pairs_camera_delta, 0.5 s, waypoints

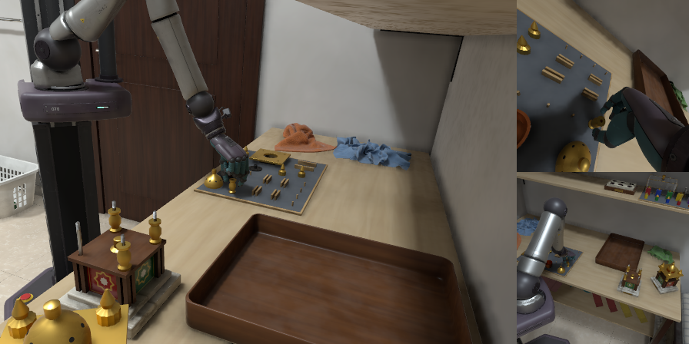R -72 23 1079, -8 93 37, 88 24 -40, 20, tips 15 23 124, 15 71 126, 6 44 74, -10 40 66, -21 40 60. Camera 472, 8 -93 -37

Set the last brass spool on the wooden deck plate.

position x=-1 y=+1 z=+1 grip=-8 thumb thumb_x=+0 thumb_y=+5 thumb_z=+0 index index_x=+0 index_y=-6 index_z=+0 middle middle_x=+0 middle_y=+0 middle_z=+0 ring ring_x=+0 ring_y=+0 ring_z=+0 little little_x=-1 little_y=+0 little_z=+0
